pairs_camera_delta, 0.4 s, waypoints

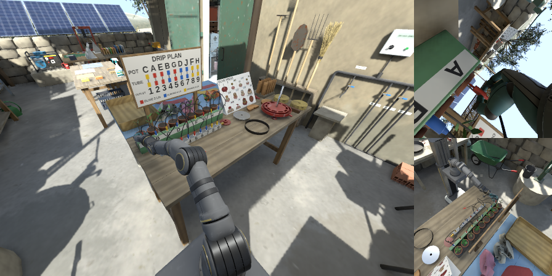R -386 -32 874, -15 -53 84, -99 10 -11, 3, tips 15 28 90, 16 48 91, 5 38 52. Base. Head -39 39. Camera 1506, 0 -77 -63

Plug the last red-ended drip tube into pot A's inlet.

position x=+0 y=+0 z=+0 grip=-3 thumb thumb_x=+0 thumb_y=+7 thumb_z=-3 index index_x=+1 index_y=-7 index_z=-3 middle middle_x=+0 middle_y=-1 middle_z=+1 | base forward=+0 left=+0 turn_left=+0.0
